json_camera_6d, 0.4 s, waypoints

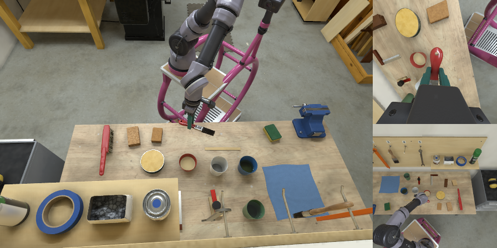R 20 3 936, -4 66 75, 38 -68 62, 20. Camera 1010, 5 -51 -86
{"arm": {"position": [0.020, 0.003, 0.936], "rotation": [-0.923, -0.313, 0.223, 0.382, -0.681, 0.624], "gripper": 0.020}}

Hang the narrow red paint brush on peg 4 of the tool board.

{"arm": {"position": [0.061, 0.020, 0.860], "rotation": [-0.999, -0.014, -0.030, -0.014, -0.648, 0.762], "gripper": 0.000}}
